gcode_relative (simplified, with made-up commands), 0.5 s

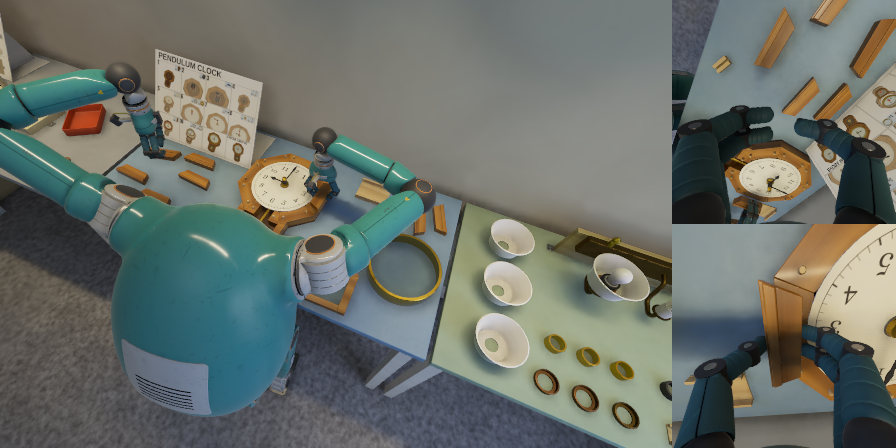R 447 -133 75, 0 0 -100, 18 98 0, 31, tips 0 -25 145, 12 24 146, -12 24 147. L 353 355 204, 1 0 -100, 91 41 1, 20, tips 0 19 129, 12 -18 131, -12 -18 131. Base. Camera -227 -301 907, 56 9 -82, 26 -96 7

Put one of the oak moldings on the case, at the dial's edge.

T1 G91 G1 X-0.5 Y8.3 Z-3.5 A0.0 B0.0 C0.0 S16.7
T2 G91 G1 X0.0 Y0.0 Z0.0 A0.0 B0.0 C0.0 S20.3
